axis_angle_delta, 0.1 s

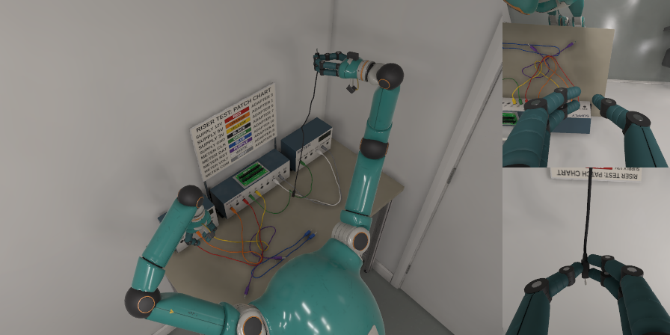R 393 -370 1628, 98 18 -12, -18 98 0, 6, tips 0 -13 144, 12 10 146, -12 10 146. L 349 185 1222, 6 0 -100, -1 100 0, 16, tips 0 17 145, 12 -16 146, -12 -17 147. Base. Camera -342 419 2305, 56 -37 -74, -62 -78 -8

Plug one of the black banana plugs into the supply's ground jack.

right position: 0.0 -0.2 1.7; rotation: 0.03 -0.98 -0.20 2.5; gripper: 0.0; thumb: 0.0 2.5 -1.3; index: 0.0 -1.9 -0.9; middle: 0.0 -2.0 -1.0
left position: 0.0 0.0 0.0; thumb: 0.0 0.0 0.0; index: 0.0 0.0 0.0; middle: 0.0 0.0 -0.1
base: 0.0 0.0 0.0
